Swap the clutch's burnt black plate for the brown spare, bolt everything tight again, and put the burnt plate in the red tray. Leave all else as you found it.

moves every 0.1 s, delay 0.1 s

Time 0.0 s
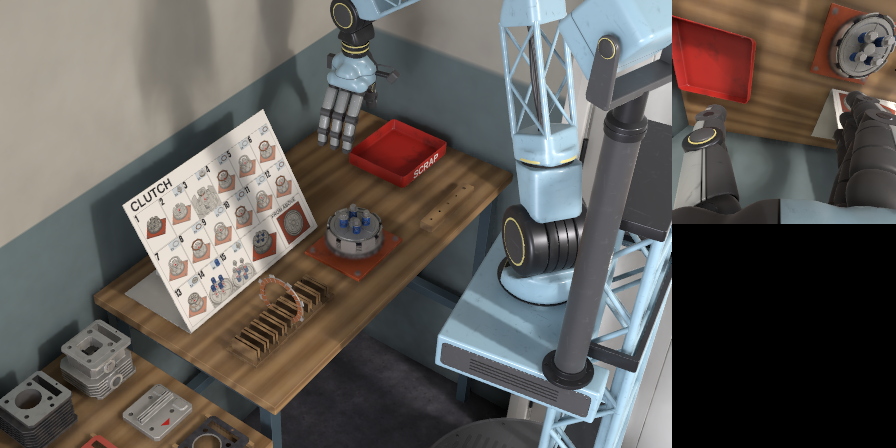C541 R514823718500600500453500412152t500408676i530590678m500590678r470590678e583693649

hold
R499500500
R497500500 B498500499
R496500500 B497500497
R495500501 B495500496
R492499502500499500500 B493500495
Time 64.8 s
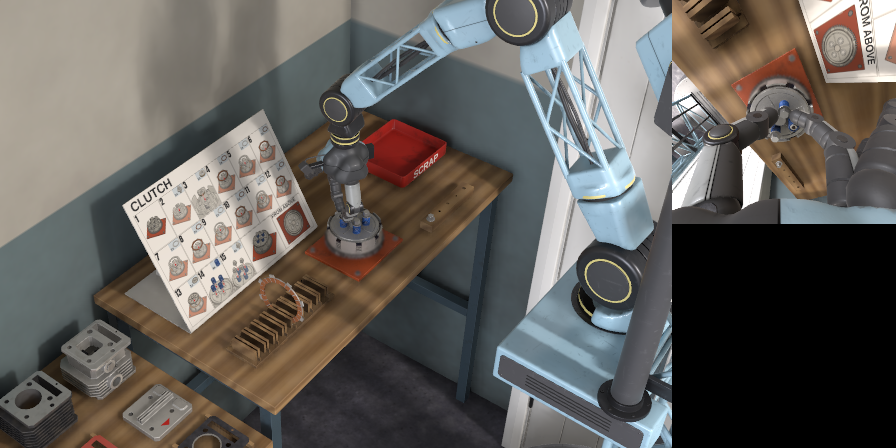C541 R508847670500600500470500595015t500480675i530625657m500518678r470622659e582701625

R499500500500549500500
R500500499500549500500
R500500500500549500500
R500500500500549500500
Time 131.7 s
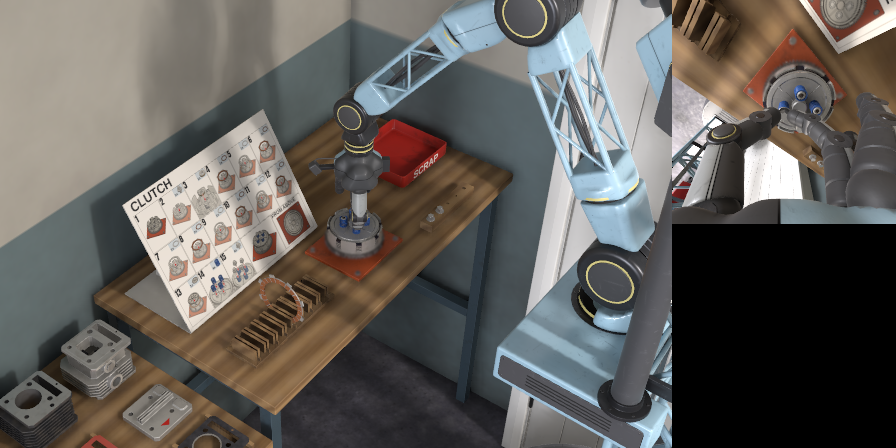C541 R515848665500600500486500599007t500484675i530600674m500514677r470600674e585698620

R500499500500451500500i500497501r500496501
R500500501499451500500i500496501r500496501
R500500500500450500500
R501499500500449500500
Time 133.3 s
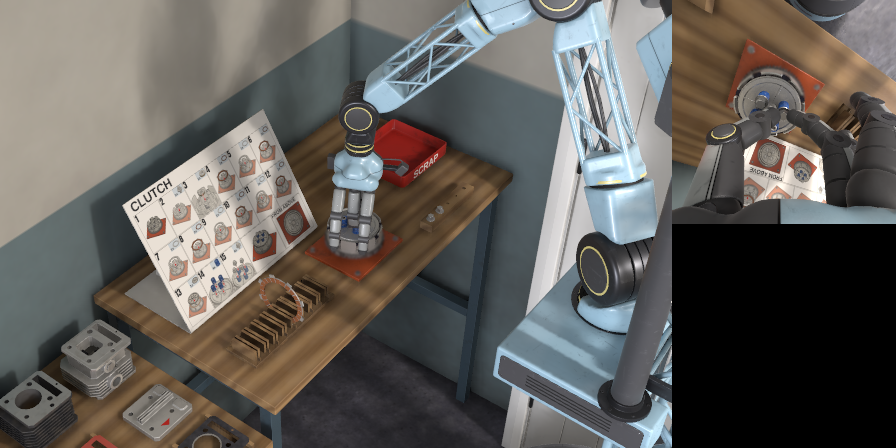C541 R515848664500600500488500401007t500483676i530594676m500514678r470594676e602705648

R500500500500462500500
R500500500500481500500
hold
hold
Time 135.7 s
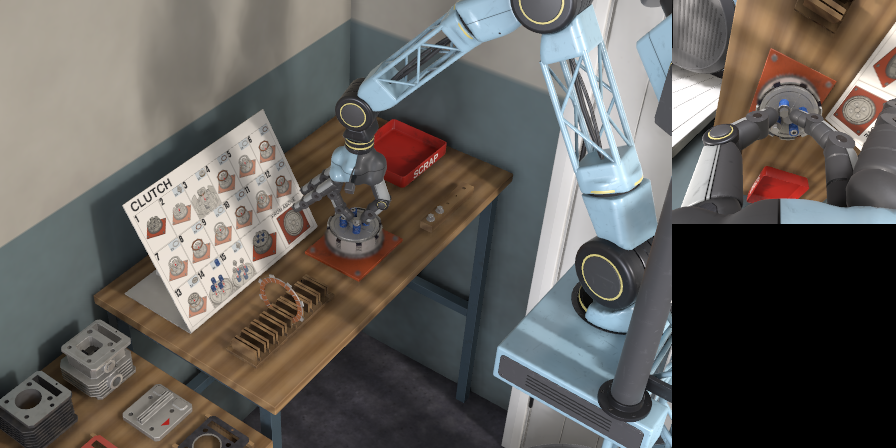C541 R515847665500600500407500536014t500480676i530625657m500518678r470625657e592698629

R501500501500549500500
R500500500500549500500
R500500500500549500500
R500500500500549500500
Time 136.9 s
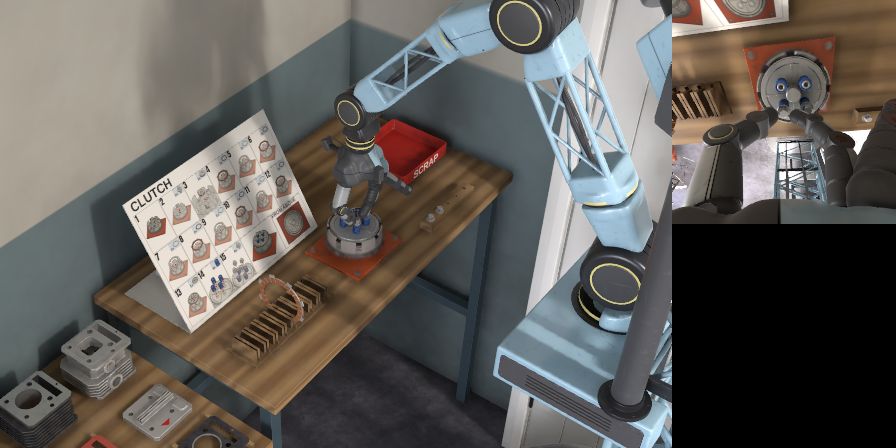C541 R515846665500600500578500562014t500480676i530625657m500518678r470625657e582697613

R500501500500548499500e492502490
R500502500500549499500
R500503501500539500500
R500504500500520500500
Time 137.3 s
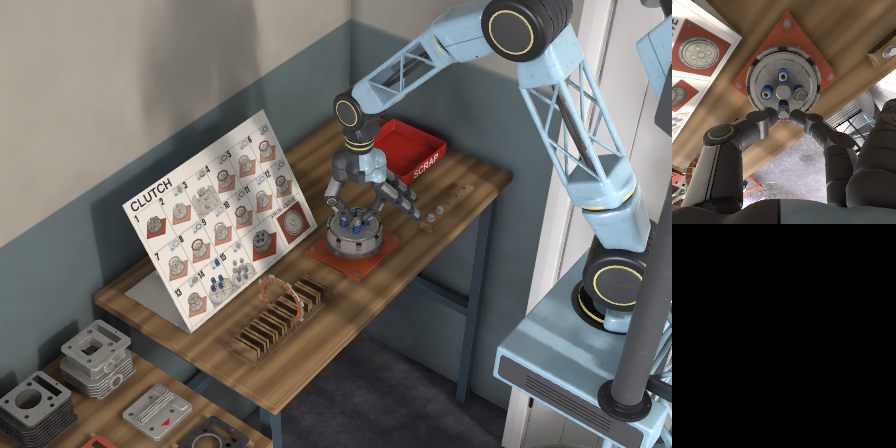C541 R515847665500600500600500498014t500480676i530625657m500518678r470625657e578698609

R501504500
R500503500500500500500
hold
hold
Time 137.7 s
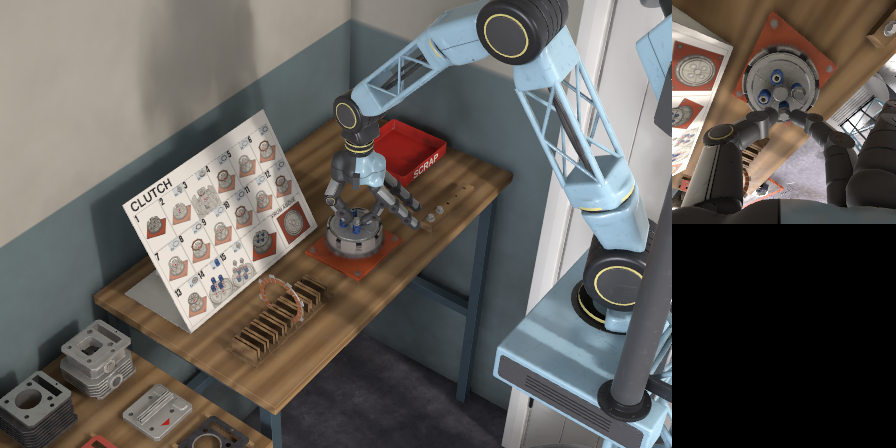C541 R515848665500600500599500488014t500480676i530625657m500518678r470625657e576699608

hold
Rt500501500m500498500
Rt500504500m500495500
hold
Rt500504500m500499500
Rt500500499m500498499
R500500500500497500500t500503499i500498501m500492497r500498501
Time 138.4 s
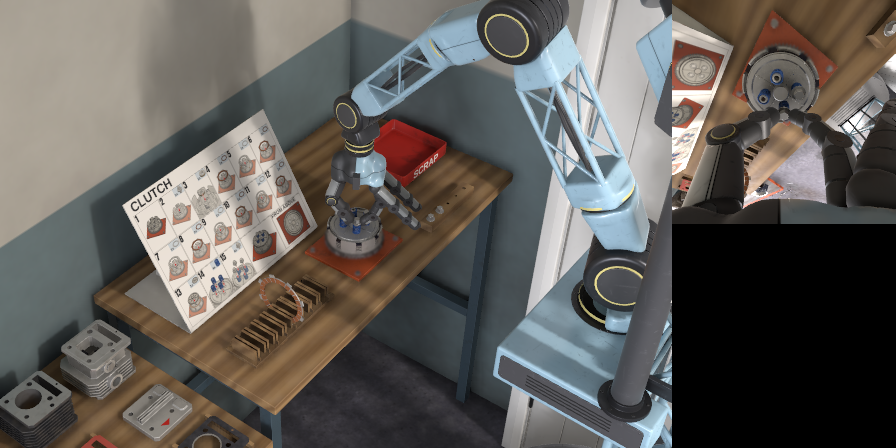C541 R515848665500600500599500489010t500482676i530625657m500516679r470625657e576699608

R501500500500480500500t500504498i500495504m500490496r500496504
R501500500500462500500i500494505r500494505
R500500501500452500500t500505498i500492506r500492506
R500500500500450500500t500506498i500492506m500491497r500492506
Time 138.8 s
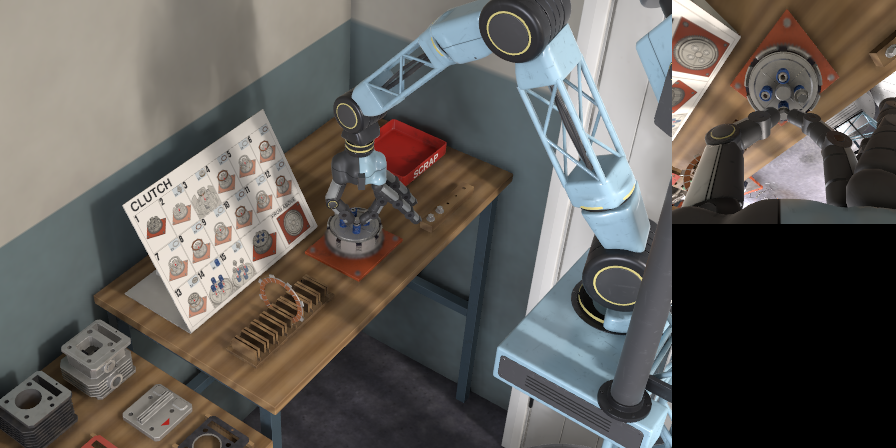C541 R516848665500600500599500515008t500482675i530621660m500514678r470621660e578698610

R500499500500449500500i500492506m500490496r500492506
R500499500500449500500t500507498i500492505m500489496r500492505
R500500500500450500500t500508497i500492505m500487495r500492505
R500500500500450501500t500509497i500492505m500486495r500492505
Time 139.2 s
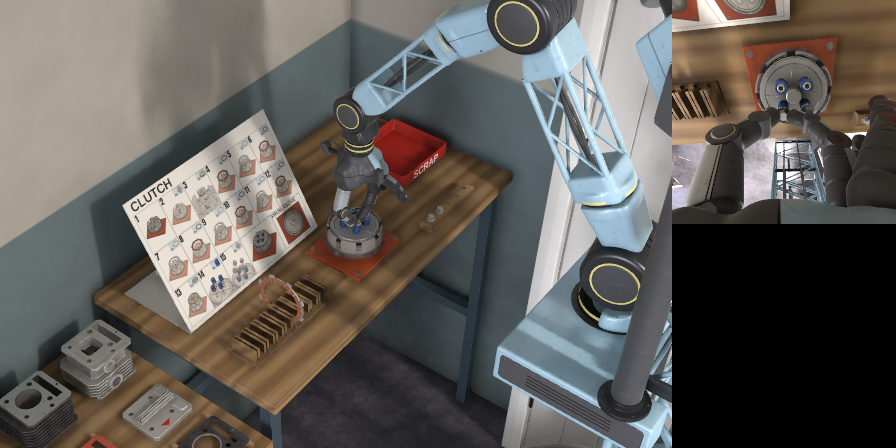C541 R516848665501600500565500576008t500483675i530612667m500514678r470612667e581698615

R500500500500450501500i500492505r500492505
R500499500500450500500i500492505r500492505
R500500500500450500500i500492504r500492504e511501517
R500500500500450500500
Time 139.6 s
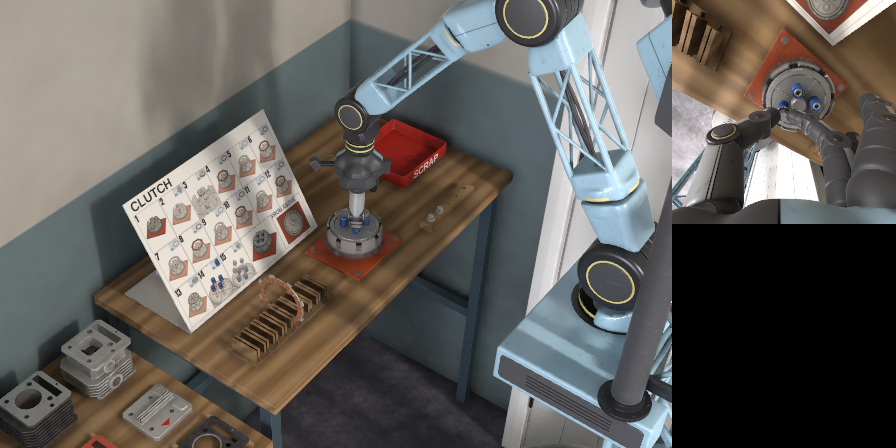C541 R515848665500600501499499600007t500483676i530602673m500514678r470602673e585698620

R500500500499450500500
R500500500500449500500t500510496i500497501m500486494r500497501
R500500500500449500500
R501500500500450500500
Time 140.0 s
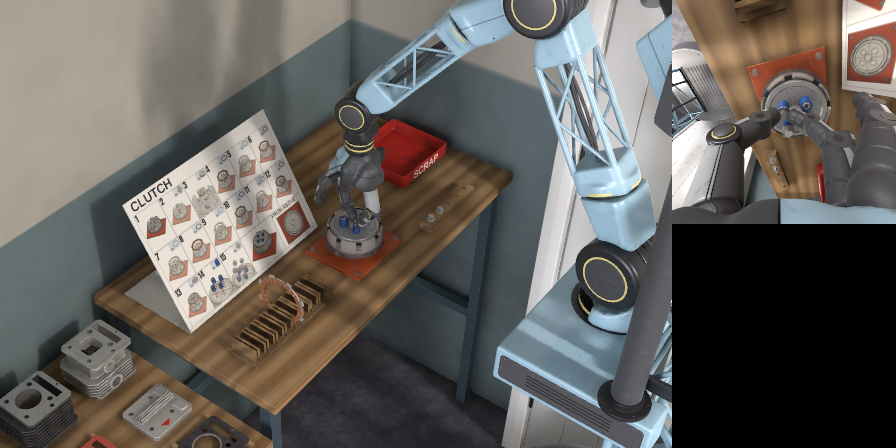C541 R515848665500600500434500575007t500483676i530596675m500513678r470596676e589698626

R500500500500450499500
R500500500500450500500
R500500500500450500500
R501500500500450500500e511505520
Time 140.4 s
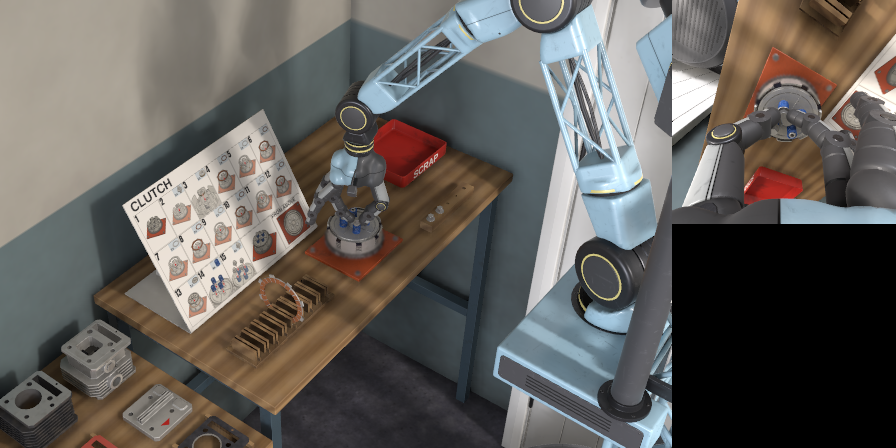C541 R515848665500600500401500513007t500483676i530595676m500513678r470595676e593699632

R500500500500449499500
R500500500500449500500
R500501500500449500500
R500501500500448500500
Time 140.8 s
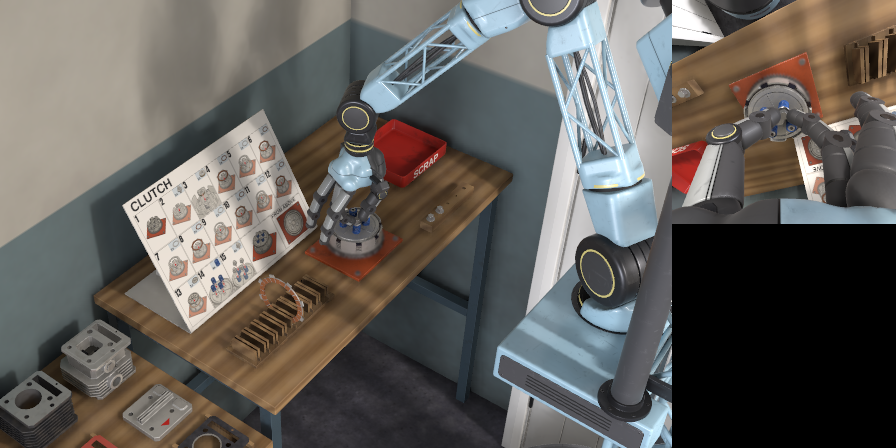C541 R515848665500600500417500445007t500483676i530595676m500514678r470595676e598701639

R500500500500448500500
R501500500500448500500
R501500500500447500500
R500500500501447500500e513513525
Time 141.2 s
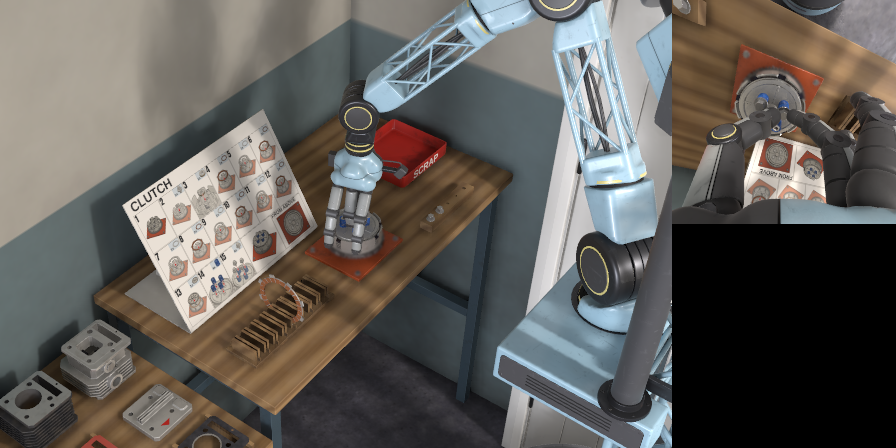C541 R515848664500600500475500403007t500484675i530595676m500514678r470595676e602704647

R500501500501448500500
R500500500500448500500
R500500500500454500500
R500499500500472500500
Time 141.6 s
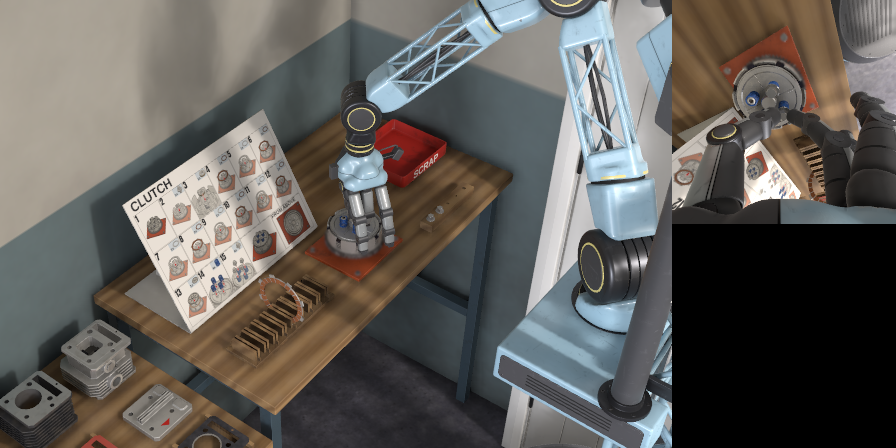C541 R516848664500600500548500412007t500484675i530595676m500514678r470595676e608710657

R500497500
R499494500
R500493500
R500494500
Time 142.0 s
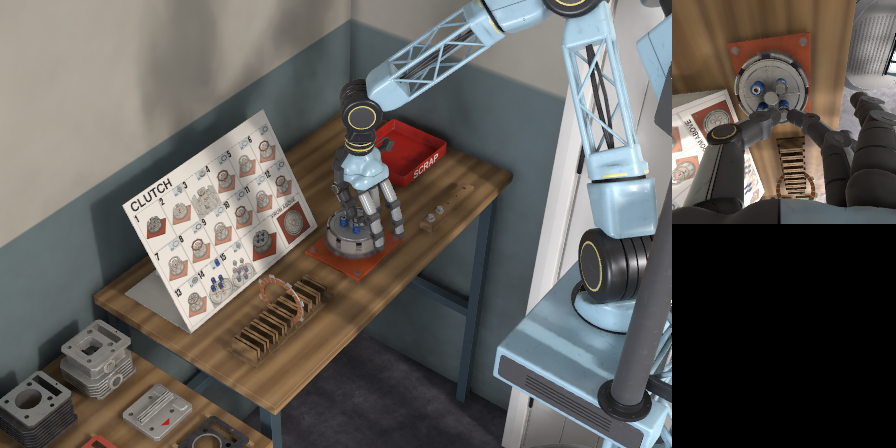C541 R515847664500600500568500427007t500484675i530595676m500514678r470595676e610711660

R500494500
R500492500500501500500
R501489501500504500500
R504487502500512500500
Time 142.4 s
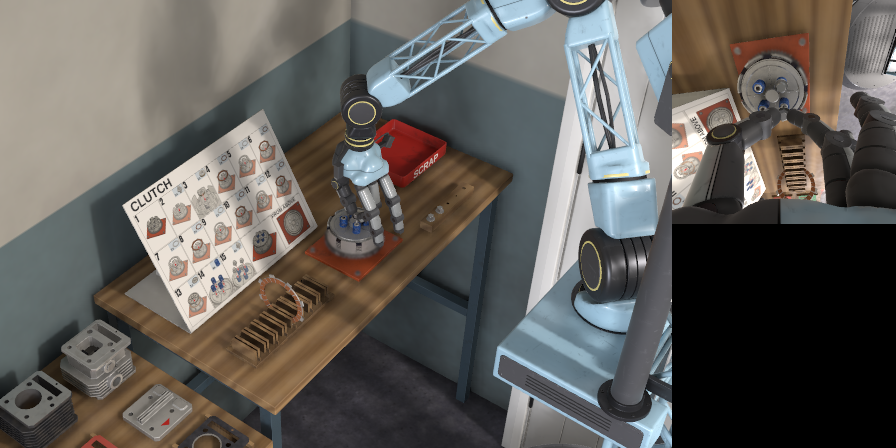C541 R515844665500600500567500426007t500484675i530595676m500514678r470595676e611710659

R507487505500522500500
R513490509500535500500
R517494513499545500500
R521497515499550500500
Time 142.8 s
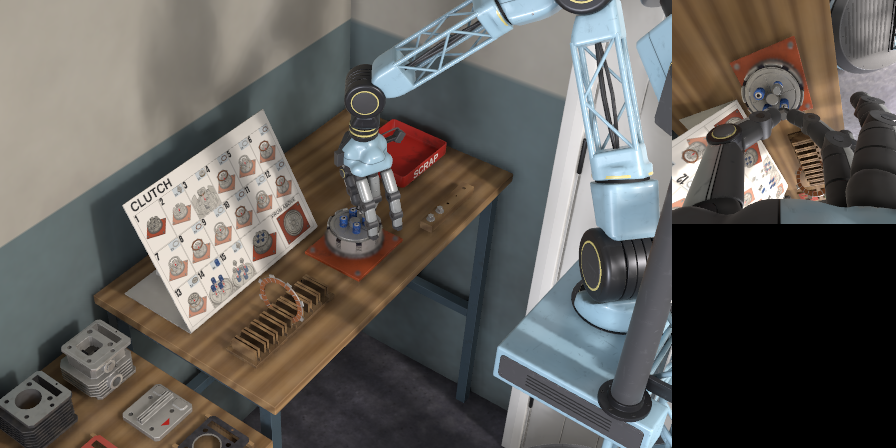C541 R518839667500600500543500410007t500484675i530595676m500514678r470595676e613705653

R523499516500552500500
R523500517500553499500
R523500518500554499500
R524500518500554500500
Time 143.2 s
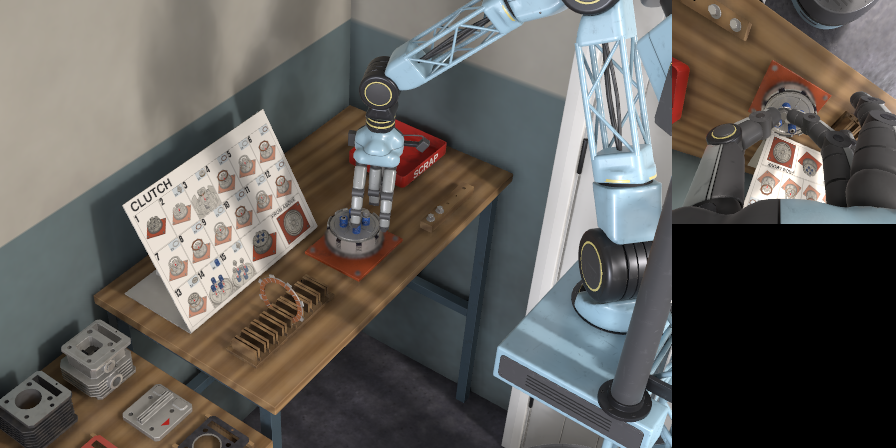C541 R527839673500600500472500404007t500484675i530595676m500514678r470595676e614699643

R524500517500553500500
R524499517500553500500e502493487
R523500518500553500500e502495489
R524500518500553499500
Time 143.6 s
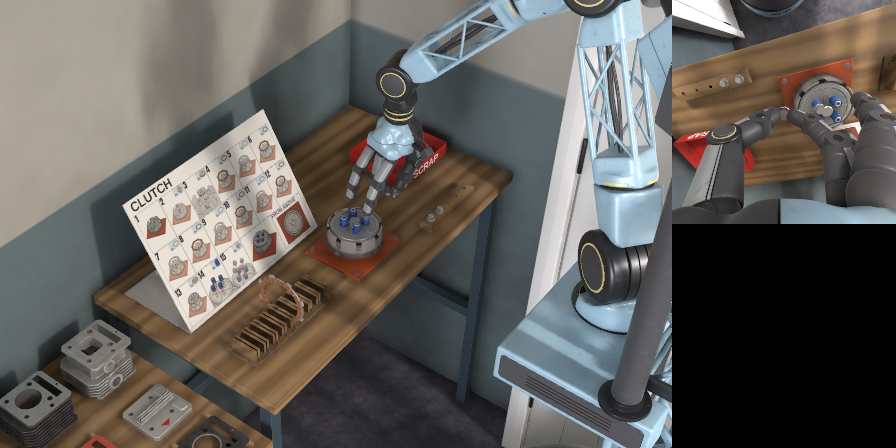C541 R537839680500600500413500450007t500484675i530595676m500514678r470595676e614695636

R524500517500553499500
R523500517500553500500
R523502517500554500500
R521504515500554500500
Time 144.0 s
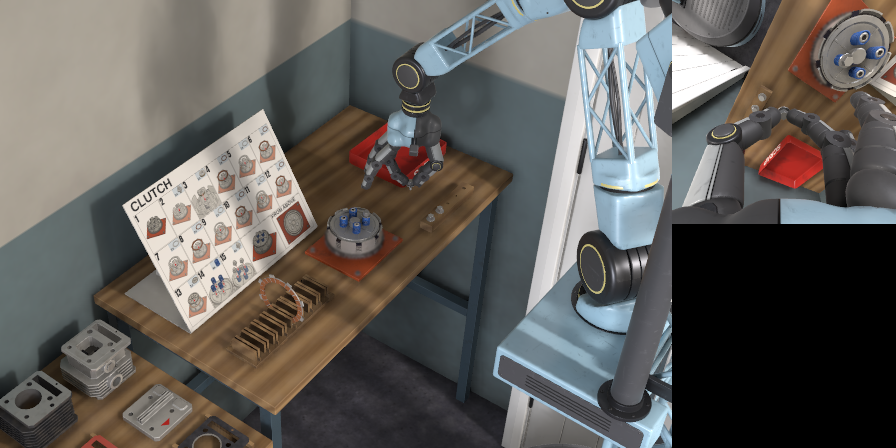C541 R546839687500600500403500523007t500484675i530595676m500514678r470595676e614694632

R519507514500553499500
R516511511500552499500
R514514510501551500500
R513516509501551500500
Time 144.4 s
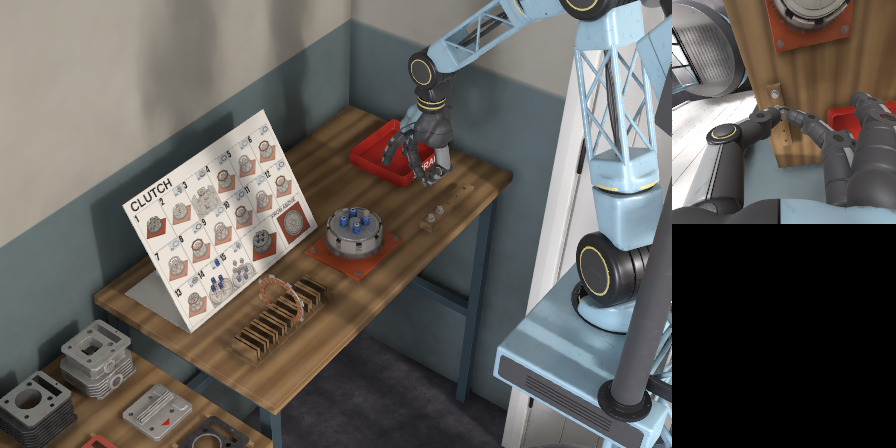C541 R554842693500600499445501584007t500484675i530595676m500514678r470595676e611693630

R513515509500551500500e491504505
R513516510500552500500e490505506
R513517510500553500500e488505506
R513516510501553500500
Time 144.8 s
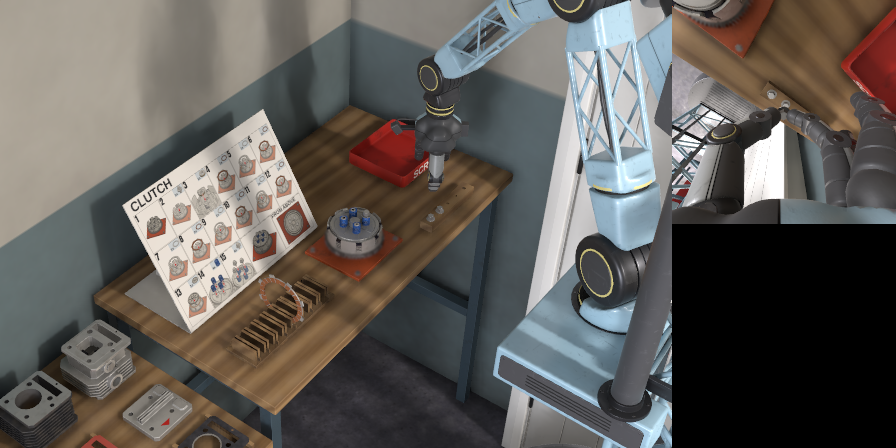C541 R559847696500600500506500600007t500484675i530595676m500514678r470595676e607695632

R513516510501553500500
R513517509500553500500
R513517509500553500500
R512515509500548499500
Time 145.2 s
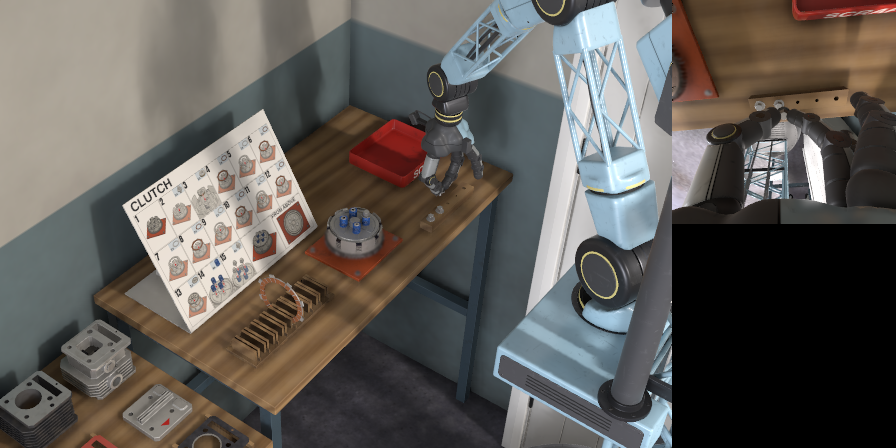C541 R565855701500600500579500562007t500484675i530595676m500514678r470595676e601698634

R510513508500542499500
R507509505501530500500
R505505503501519500500
R503502501
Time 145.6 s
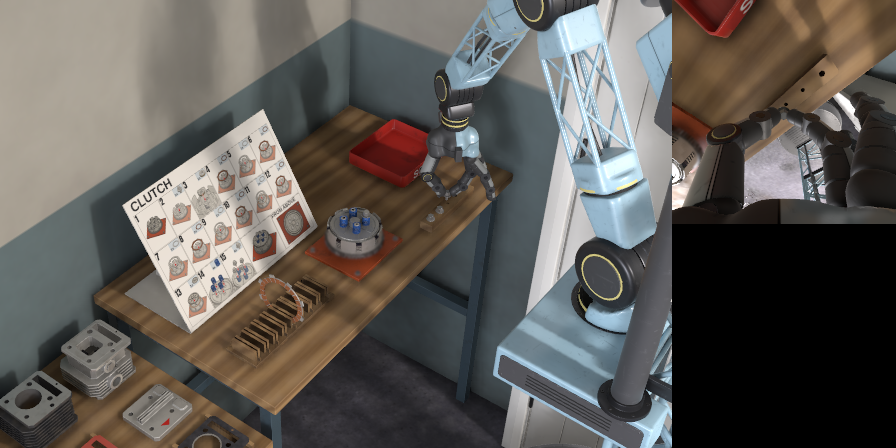C541 R569860704500600500600500507007t500484675i530595676m500514678r470595676e594701636

R501501501500503500500
R500500500
hold
hold
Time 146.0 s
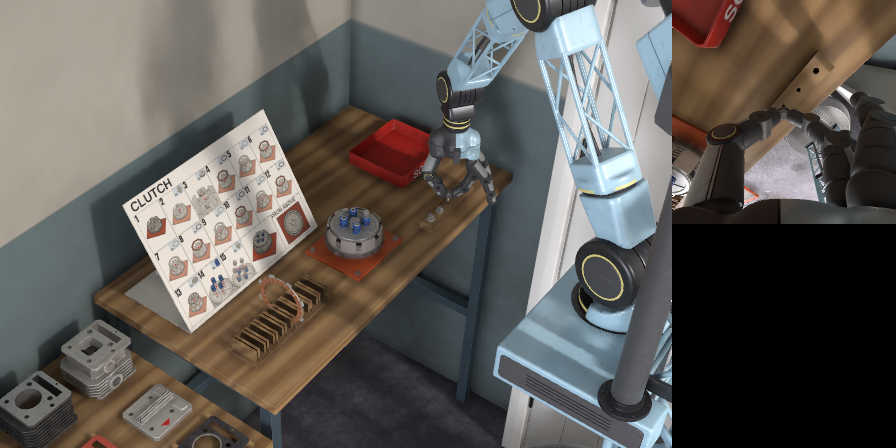C541 R570861704500600500600500499007t500484675i530595676m500514678r470595676e594701636

R500502500500500498500
R500504500500500497500
R499506499
R499506499500500498500
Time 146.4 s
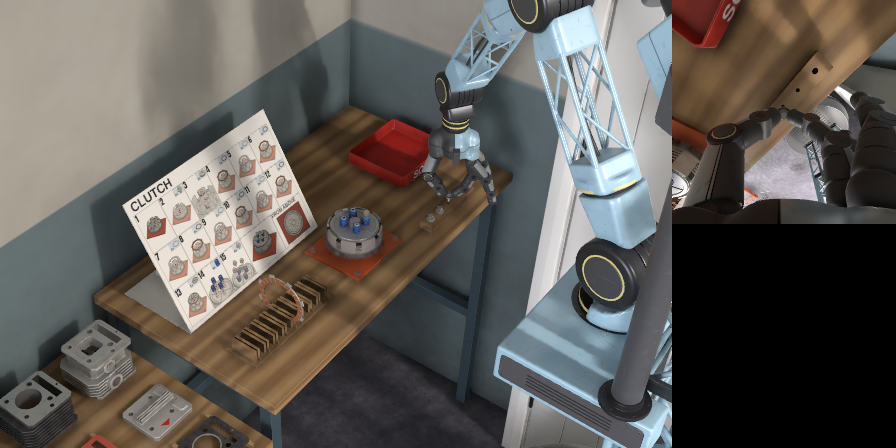C541 R570862704502600500600498499007t500484675i530595676m500514678r470595676e592701636

R500507500
R500507500
R500507500
R500505500
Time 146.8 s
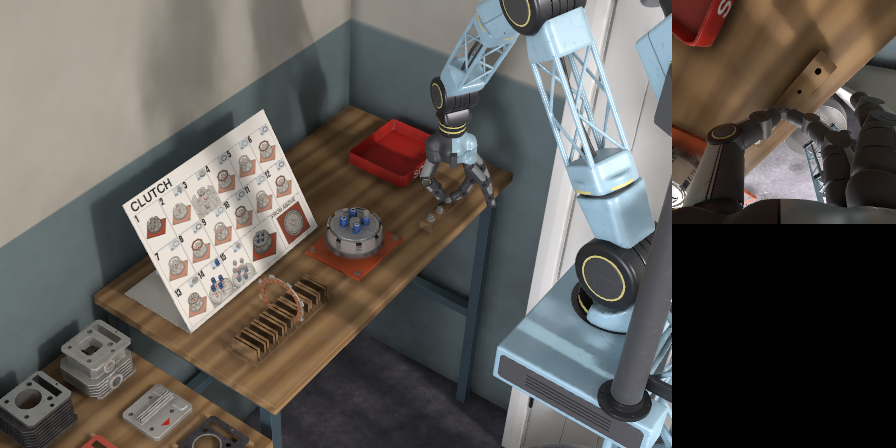C541 R570864704504600500600496499007t500484675i530595676m500514678r470595676e590703637

R500503500
hold
hold
hold
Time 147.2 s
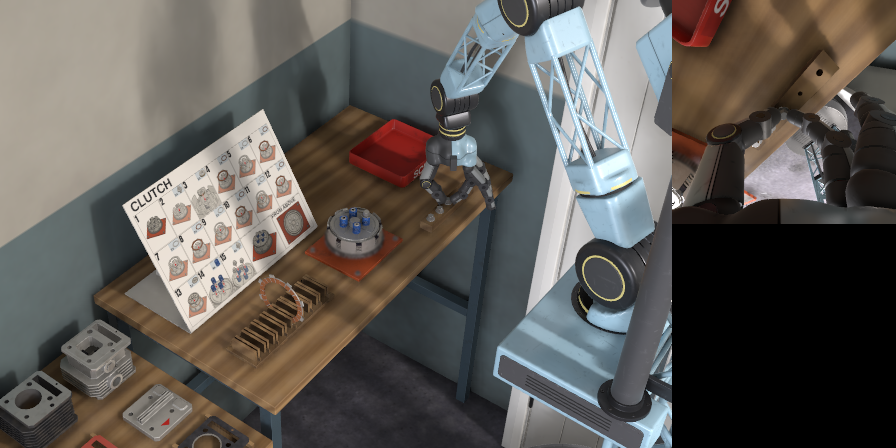C541 R570866704504600500600496499006t500484675i530595676m500514678r470595676e589704638

Rt500507497m500490496
Rt500502499m500496499
Rt500499500m500501500
hold
R500498500t500499500
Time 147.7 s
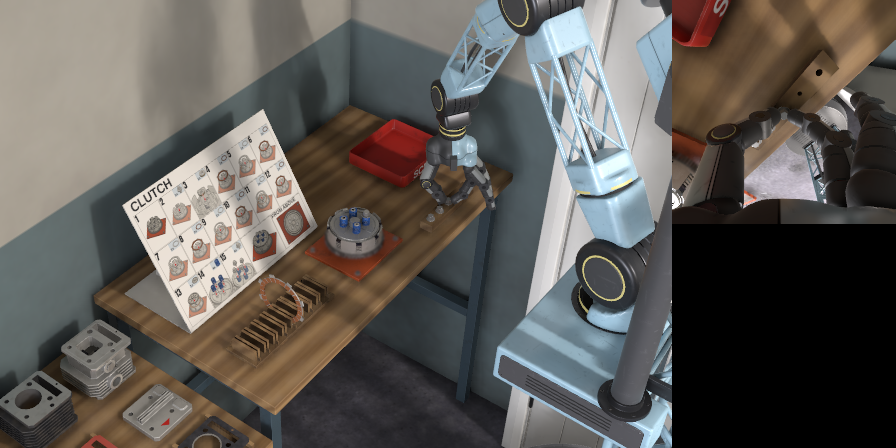C541 R570866704504600500600496499008t500483675i530595676m500515679r470595676e589704638

R500496500t500499500m500500499
R500493500t500497500m500502500
R499489499t500497500m500503500e507495495
R495484497500502500500m500502500
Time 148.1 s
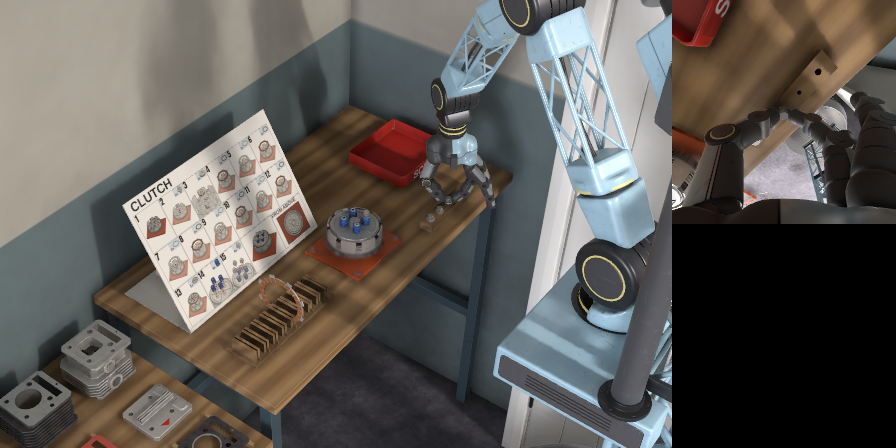C541 R570864704504600500600496499011t500482676i530595676m500516678r470595676e590703637

R491479494500505500500t500499500i500514493m500502500r500514493
R485476490500509500500i500517491r500520489
R480472487500512501500i500521488r500522487
R476470484500514501500i500517488r500516489
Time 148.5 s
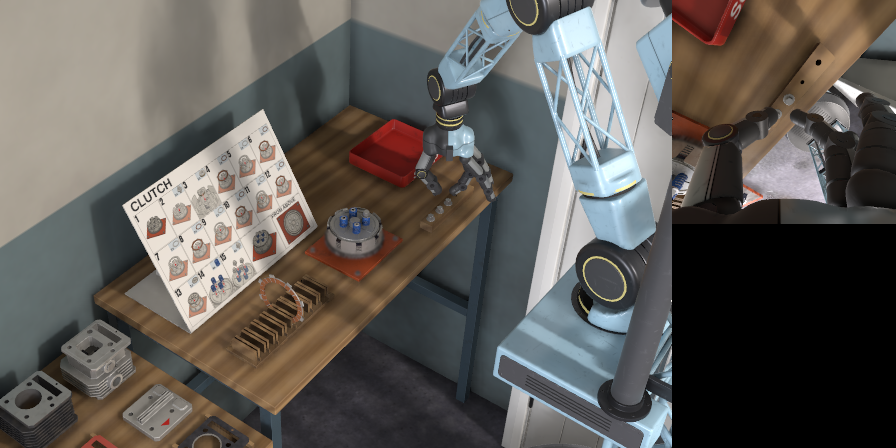C541 R567857702504600500600496492016t500480676i530605671m500519678r470605671e591699631

R474470483500515501500i500513490r500511491
R470474480500515501500r500507494
R466479477500515501500
R460486473500514501500t500499500i500505496
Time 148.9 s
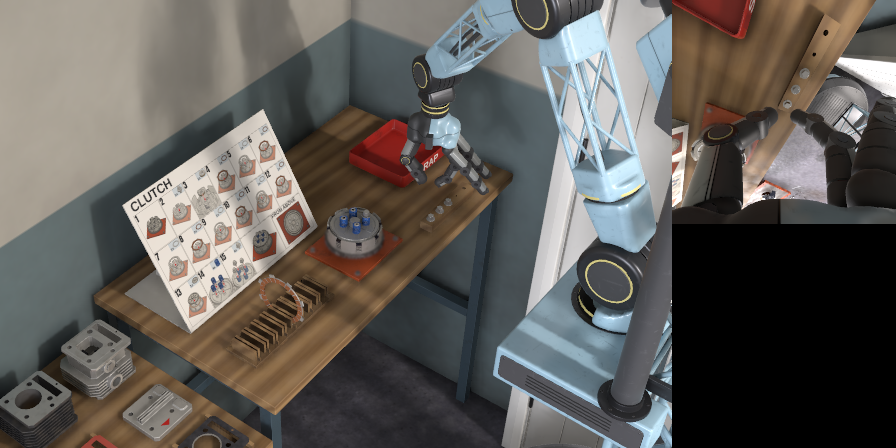C541 R556845695502600500596498472016t500480676i530620661m500519678r470622659e592695620

R454492469500514501500i500505496r500501499
R451498467500515501500
R450501467500515501500i500501499
R455504470500513501500i500501499
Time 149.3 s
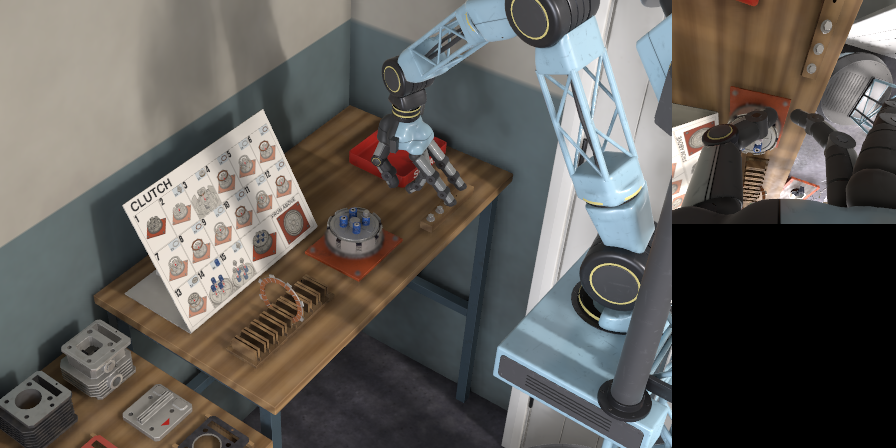C541 R538841683501600500588499452017t500479676i530624658m500519678r470624657e587695612

R463505475499511501500
R475506483500508501500
R486506491500505500500
R494504496500503500500
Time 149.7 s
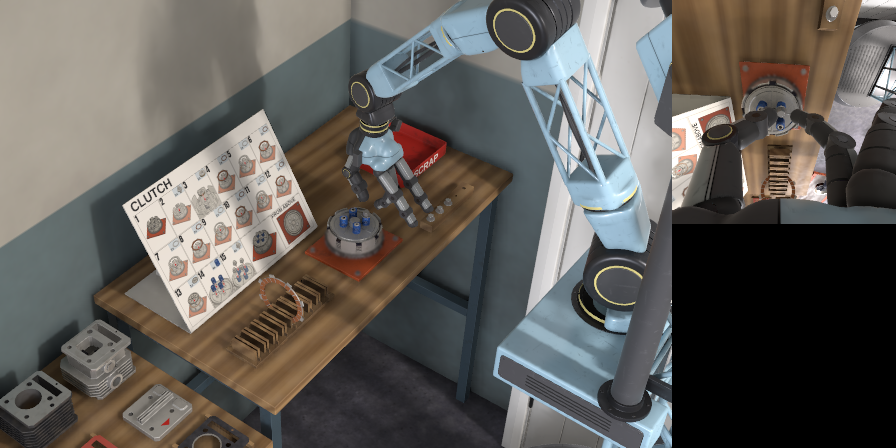C541 R522843673501600500579500438017t500479676i530623658m500519678r470624657e580697607

R499501499
R500500500500500501500
hold
hold
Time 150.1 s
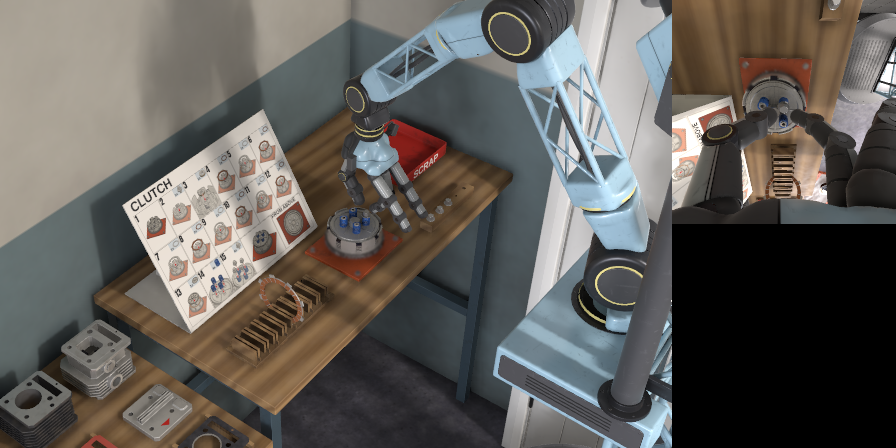C541 R521844672500600500577500436017t500479676i530623658m500519678r470624657e578697607

R501502500500499500500
R501505500500498500500e494503498
R500509500499497500500e490505497
R499511499500497500500e489505498
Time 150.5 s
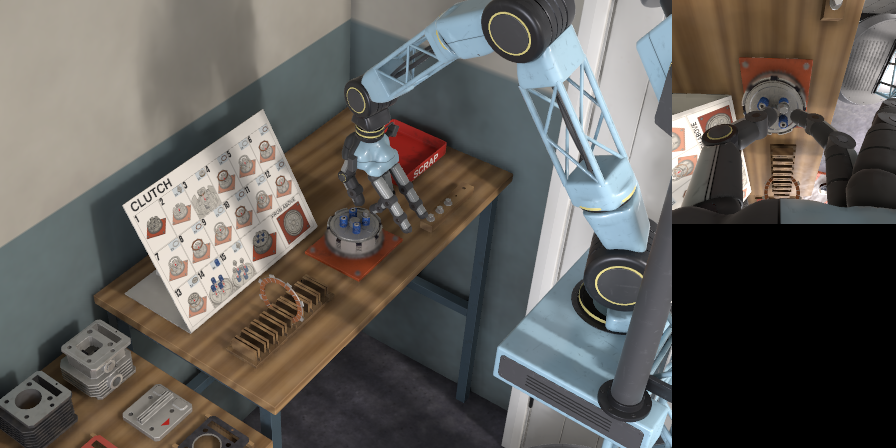C541 R521844672500600500578500437017t500479676i530623658m500519678r470624657e578698607

R500510500500497500500e492504501
R501507500
hold
R500502500
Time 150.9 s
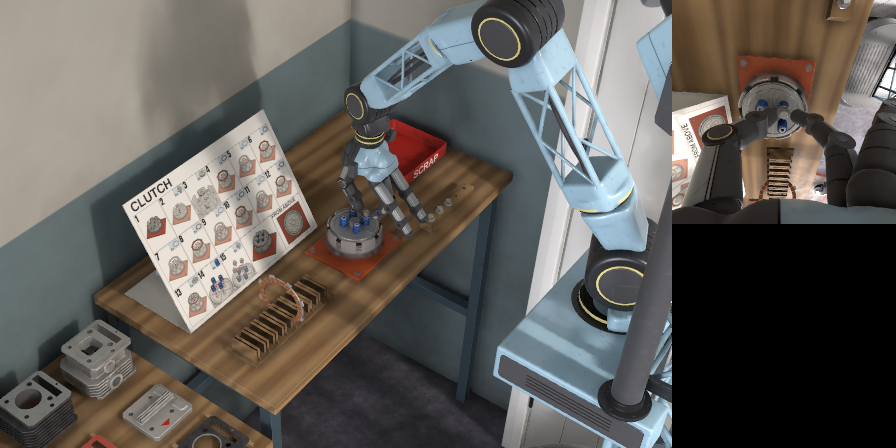C541 R521848672500600500580500441017t500479676i530623658m500519678r470624657e574699607

hold
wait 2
Rt500503500m500496500
Rt500504500m500494500
Rt500504500
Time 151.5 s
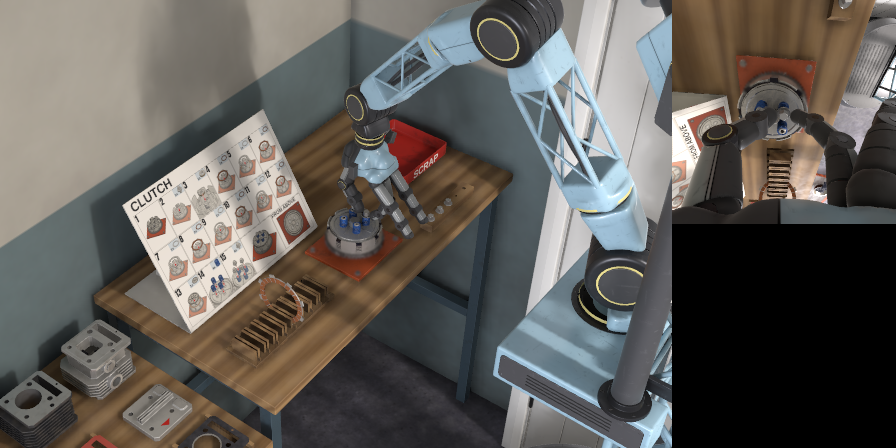C541 R521849672500600500580500440016t500479676i530623658m500519678r470624657e574700607

Rt500504500m500494499
Rt500501500m500500499
R500501500500496500500t500506497i500500499m500488495r500498502
R500501500500480500500t500513494i500496503m500478490r500493506
